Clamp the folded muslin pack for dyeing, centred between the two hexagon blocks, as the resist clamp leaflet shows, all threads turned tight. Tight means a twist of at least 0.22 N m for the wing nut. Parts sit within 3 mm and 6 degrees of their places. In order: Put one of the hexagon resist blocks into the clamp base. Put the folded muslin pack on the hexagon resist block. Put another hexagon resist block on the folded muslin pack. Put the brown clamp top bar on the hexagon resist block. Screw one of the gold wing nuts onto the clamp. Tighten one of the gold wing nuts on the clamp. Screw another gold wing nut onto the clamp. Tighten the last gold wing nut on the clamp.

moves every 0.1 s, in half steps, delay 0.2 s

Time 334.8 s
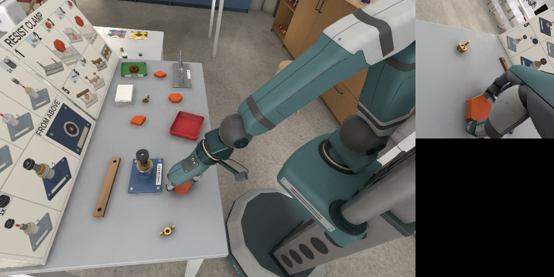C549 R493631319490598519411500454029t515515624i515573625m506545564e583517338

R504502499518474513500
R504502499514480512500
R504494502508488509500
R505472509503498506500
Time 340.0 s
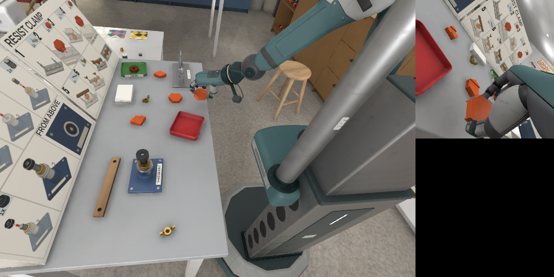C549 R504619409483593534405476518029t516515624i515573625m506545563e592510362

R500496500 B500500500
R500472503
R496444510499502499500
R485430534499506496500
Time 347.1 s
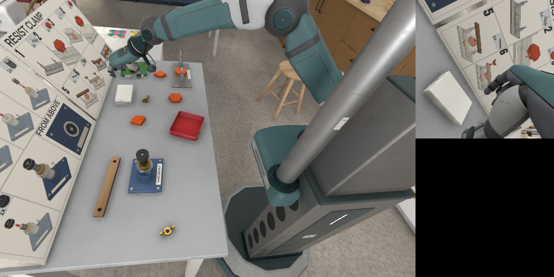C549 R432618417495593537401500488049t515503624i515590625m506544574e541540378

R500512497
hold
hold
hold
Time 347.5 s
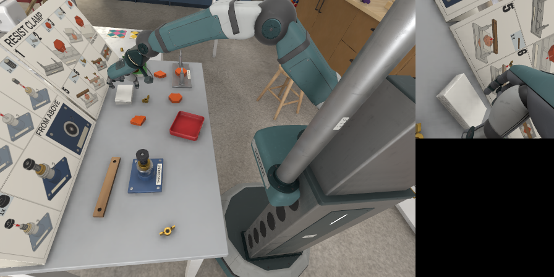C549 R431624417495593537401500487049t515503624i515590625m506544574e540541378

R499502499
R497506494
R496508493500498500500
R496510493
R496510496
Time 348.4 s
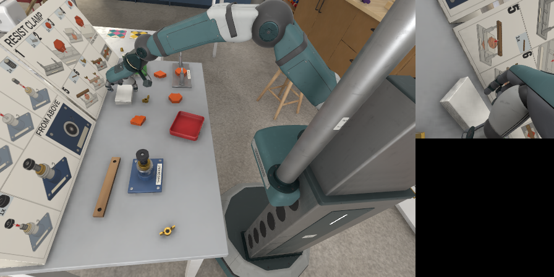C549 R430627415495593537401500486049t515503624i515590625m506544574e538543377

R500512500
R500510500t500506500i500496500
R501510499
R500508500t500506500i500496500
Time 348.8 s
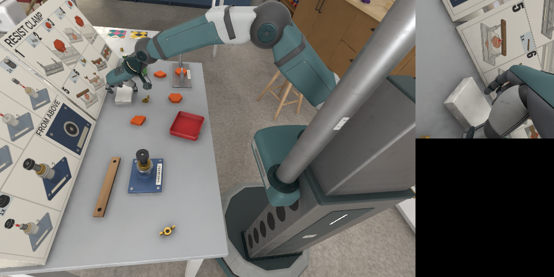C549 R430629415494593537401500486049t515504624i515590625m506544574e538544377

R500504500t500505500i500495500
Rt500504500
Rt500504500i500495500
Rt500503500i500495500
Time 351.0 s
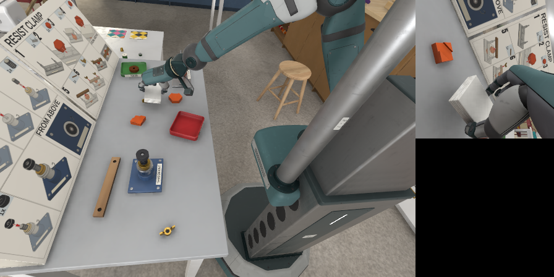C549 R460619408483589542402487487035t515513624i515581625m506545563e563520370

B538500501
B550500501
B559500501
B563500501
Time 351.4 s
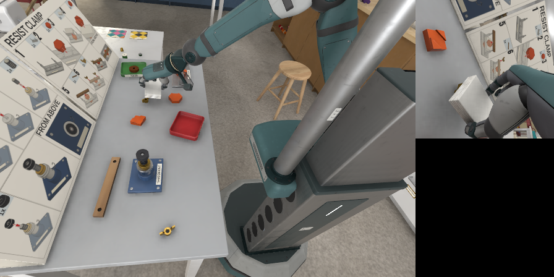C549 R459619419483589542402487487035t515513624i515581625m506545563e562520384

B565500501
B563500501
B558500501
B550500501
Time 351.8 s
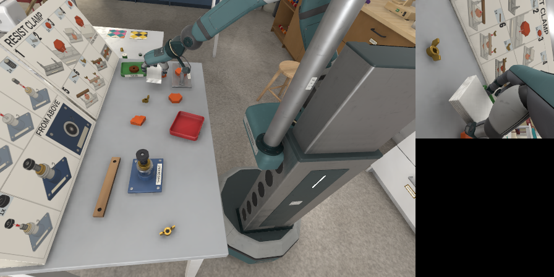C549 R456619445483589542402487486035t515513624i515581625m506545563e559520411

B539500501
B526500501
hold
hold
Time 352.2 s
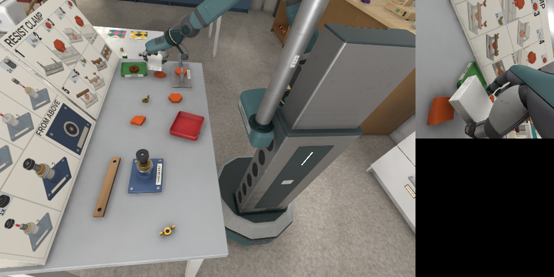C549 R453620464483589541402487486035t515513624i515581625m506545563e557520427

hold
hold
hold
R504468499
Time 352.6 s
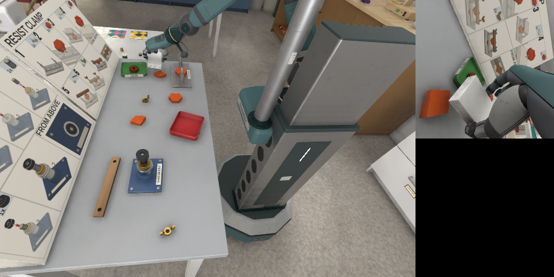C549 R453619465483589542402487486035t515513624i515581625m506545563e556520428

R513438496499500499500
R543426493499500496500
R572436489499502490500
R597464485496502487500
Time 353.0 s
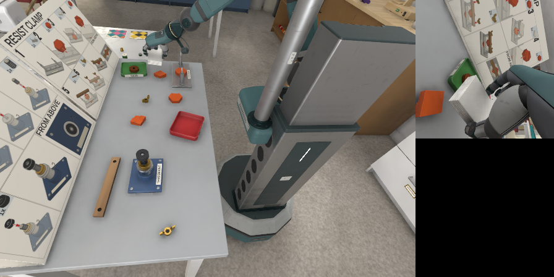C549 R455611464483589541402488486035t515513624i515581625m506545563e564516425

R604496484496502484500
R592538487496502487500
R574568490496502490500
R544576497499502493500
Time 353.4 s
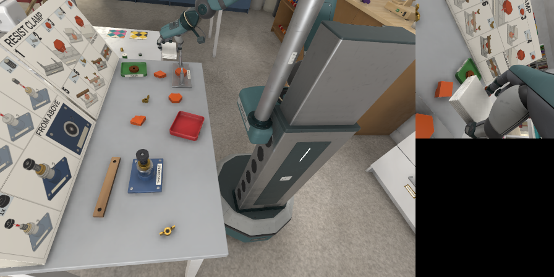C549 R475606461491591540401496487035t515513624i515581625m506545563e579511421

R518564499
R506538500
hold
R500500500
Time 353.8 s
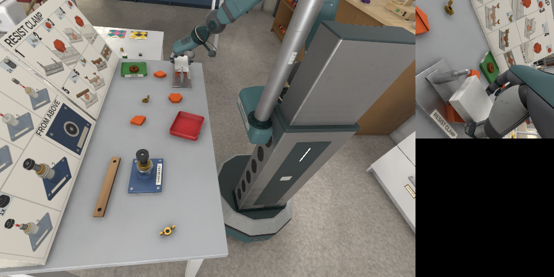C549 R483620460495592539401500488035t515513624i515581625m506545563e575512422

hold
hold
hold
R501504499
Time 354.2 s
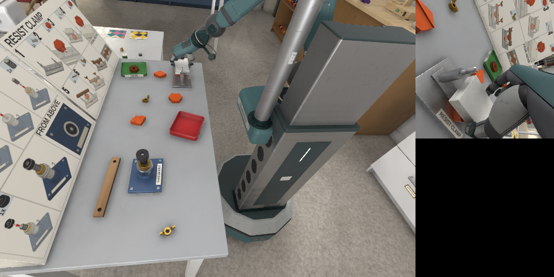C549 R483621460495592539401500488035t515513624i515581625m506545563e575512423

R501510499499502499500
R501512499
R500512500500500500500
R500510500
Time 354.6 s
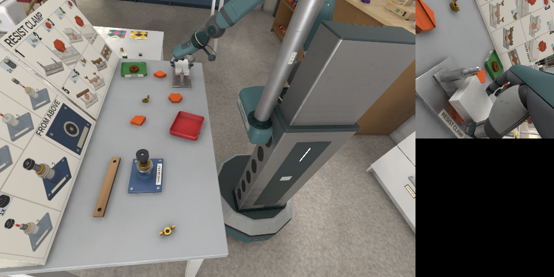C549 R483623460496592538401500489035t515513624i515581625m506545563e574513423

R500508500
hold
hold
hold
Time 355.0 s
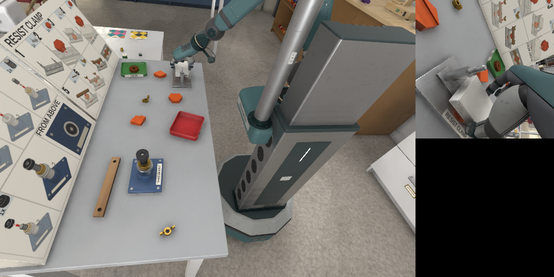C549 R483624460496592539401500489037t515511624i515582625m506545563e573513423

Rt500506500i500494500
Rt501500500i500499500
Rt500498500i500502500
Rt500496500i500504500
Rt500494500i500506500m500499503
Rm500499506
Rt500498500i500502500m500500506
Rm500500506
Rm500500505
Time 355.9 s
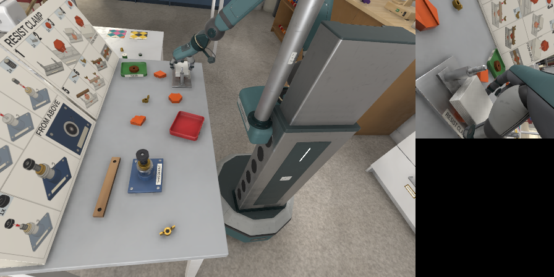C549 R483624460496592539401500489045t515506624i515587625m506544567e573513423

Rm500499504
hold
Rm500500501
hold
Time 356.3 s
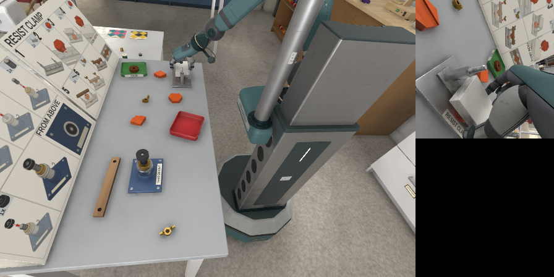C549 R483624460496592539401500489044t515506624i515587625m506543574e573513423

hold
R500478489500498500500
R501458475501492501500
R498456446506482503500t500504500i501496500
R496470424508474503500t500502500i500498500
R496484409510470502500t500504500i500497500
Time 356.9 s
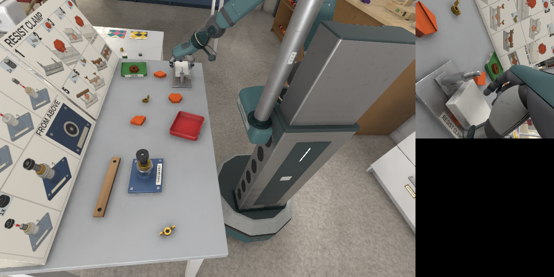C549 R483619456493592540401499485044t515506624i515587625m506544574e578511420

R497492404510468502500t499500500i500501500
R497500404508468503500t500499500
R494506404508468503500t500499500i500501500
R495520405507470504500
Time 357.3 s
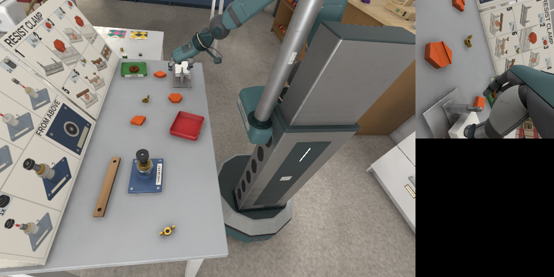C549 R482615438483588544407500464040t515509624i515585626m506544574e583510417

R496530412507472504500
R499540438504480502500
R499540462501488501500
R499526482
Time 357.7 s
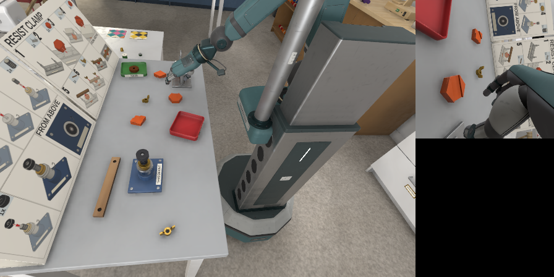C549 R480620421471585544416500445041t515509624i515585625m506544574e579511415

R500512492
hold
R501500499
hold
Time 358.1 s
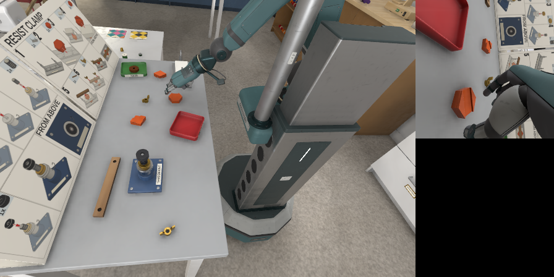C549 R480624418470585543418500443041t515509624i515585625m506544574e576512414

hold
R499502499
R499506496500498500500
R500508494
R500510494500498500500
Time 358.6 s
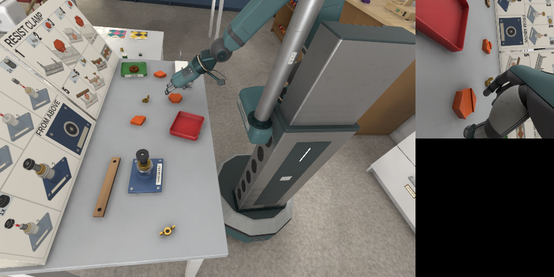C549 R480625418470585543418500443041t515509624i515585625m506544574e576512414

R500510494500498500500
R499510493
R500510492500498500500
R500510494
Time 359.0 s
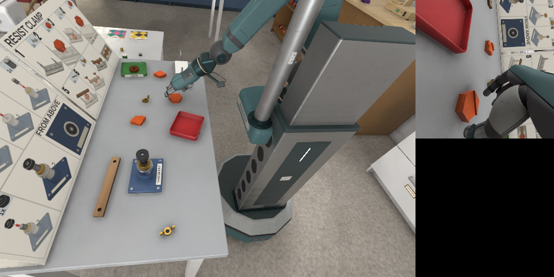C549 R480627417469585543419500442041t515509624i515585625m506544574e574512414

R500510497501498499500
R500512497
R501512499t500504500i500495500
R500510500
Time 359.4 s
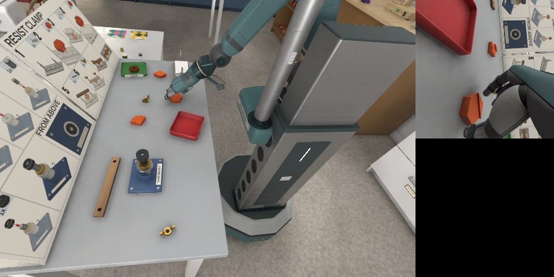C549 R480629416469585543420501441041t515509624i515585625m506544574e572513414

R500508500t500504500
Rt500504500i500495500
Ri500495500
R500500500t500503500i500495500
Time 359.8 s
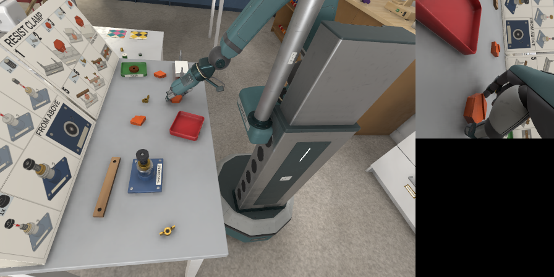C549 R480631415469585543420501441035t515512624i515581626m506544574e570513414

Rt500504500i500495500
Rt500504500i500495500
Rt500502500i500497500
R500494500t501506499i501493499m500500498
R500474500t501510499i501489498m500500497
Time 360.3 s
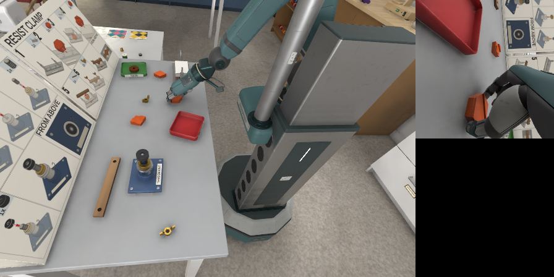C549 R480631415469585543420501441030t515515625i515575626m506544574e570513414

R503450500i501490498m500500497
R504428499t500512498i501488498m500500497
R506414497i501489498m500500497
R511410495500498500500m500500497
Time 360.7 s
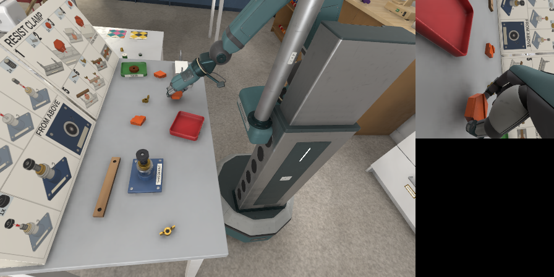C549 R480622415469585543420501440028t515516624i515574625m506544570e579511414

R519420491
R526444486500496500500m500500497
R527470485500496500500
R519488491m500500497
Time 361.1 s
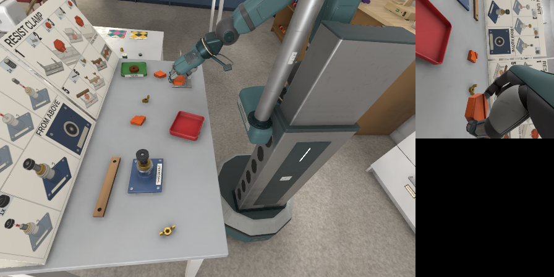C549 R484606413468585542421500439028t515516624i515574625m506544567e594509414

hold
Rt501511499m500501498
hold
B501500500
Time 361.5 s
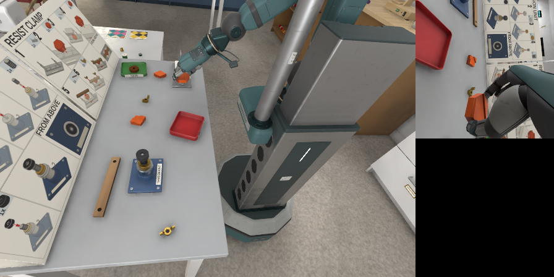C549 R486604412467585542421500438028t515516624i515574625m506544564e598509414

B509500499
B524500496
B539500493
B550500492
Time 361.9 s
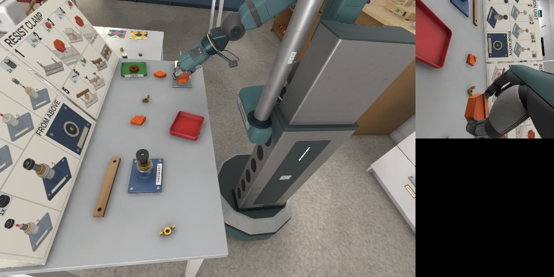C549 R486604416467585542421500439029t515516624i515574625m506545563e597509418

B557500491
B560499490
B557499489
B549500492
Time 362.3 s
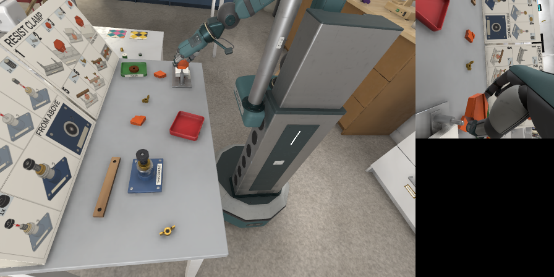C549 R484604442469585543420500441029t515516624i515574625m506545563e595509441

B536500495
B522500496
hold
hold
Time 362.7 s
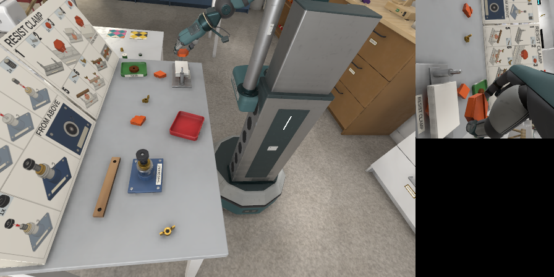C549 R483604461469585543418500442029t515516624i515574625m506545563e594509457

hold
hold
hold
hold
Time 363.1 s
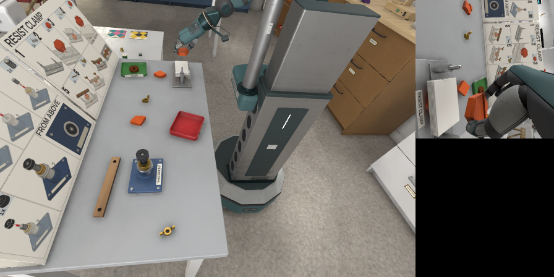C549 R483604461469585543418500442029t515516624i515574625m506545563e594509457

R500526494
R499552490499498499500
R497564491
R499556496
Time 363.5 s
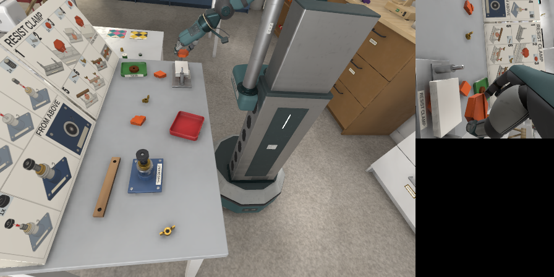C549 R483610460470585543419500442029t515516624i515574625m506545563e591509457

R501534499
hold
hold
hold
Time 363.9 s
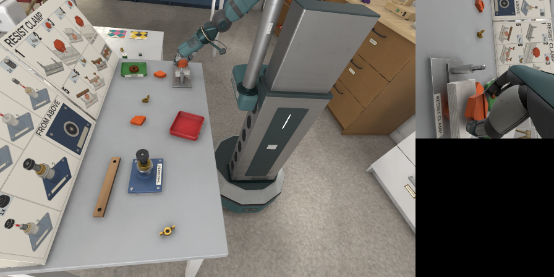C549 R483617459470585543419501441029t515516624i515574625m506545563e584510457

R500500500
hold
R499504501
R499508501
R499508501
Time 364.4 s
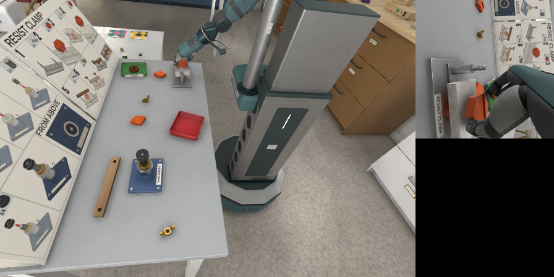C549 R483618459470585543419500441029t515516624i515574625m506545563e584510457

R500506500
R500506500
R500508500
hold
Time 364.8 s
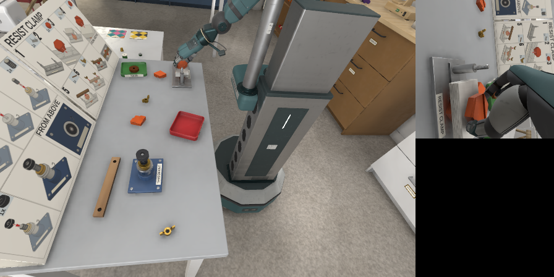C549 R483619459470585543419501442029t515516624i515574625m506545563e582510457

hold
R500498500
R500496500
hold
hold
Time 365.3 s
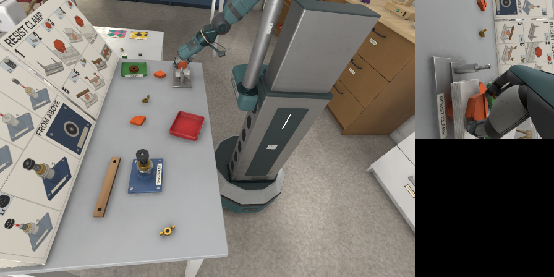C549 R483619459470585543419501442029t515516624i515574625m506545563e582510457

hold
R500502500
hold
R500504500
hold
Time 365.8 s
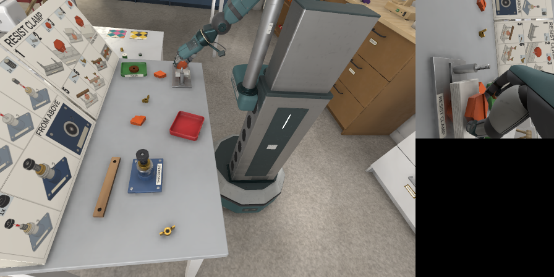C549 R482620459470585543419501442029t515516624i515574625m506545563e582510457

hold
R501498501
R501496501
R500496500
hold
R500500500
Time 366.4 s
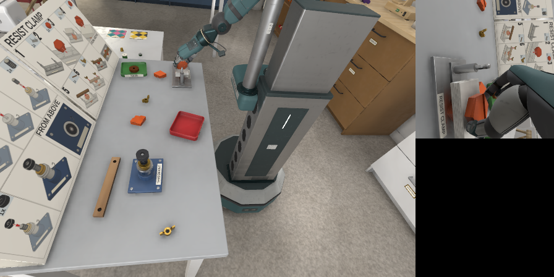C549 R483619459470585543419501442029t515516624i515574625m506545563e582510457

R500502500
R500504500500500497500
R500504500
R500502500500500500500
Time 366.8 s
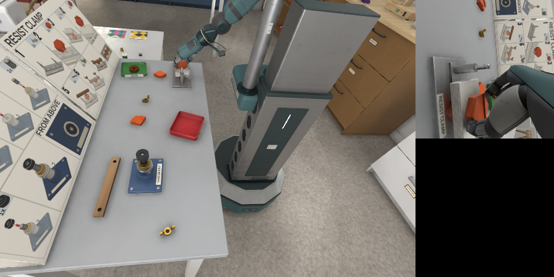C549 R483620459470585543419501442029t515516624i515574625m506545563e582510457

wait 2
Rt500509499i501492499m500500499
Rt500503500i500497500m500500499
Rt500499500i500501500m500500501
Rt500497500i500503500m500500501
R500500500t500495500i500505500
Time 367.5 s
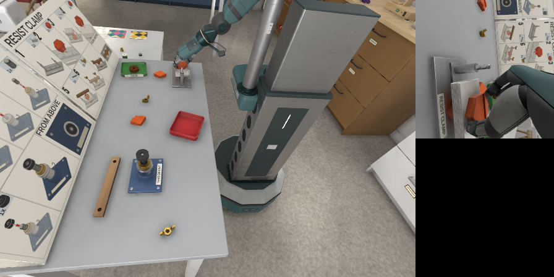C549 R483620459470585543419501442032t514514624i515576625m506545564e582510457

Rt501494500i501508500m500499505
Rt500498500i500505500m500499507
Rm500499507
Rt500501500m500500505
Rm500500504
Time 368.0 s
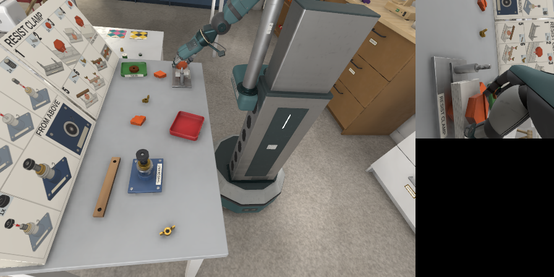C549 R483620459470585543419501442038t515510624i515582625m506543570e582510457

hold
hold
R501484501
R501468501
R501462499
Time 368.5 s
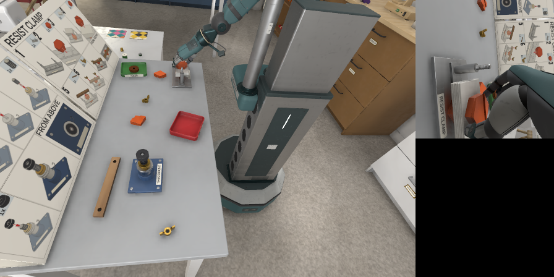C549 R483620459470585543419501442037t515511624i515582625m506543574e583510457

R500468500
R500482500
hold
hold
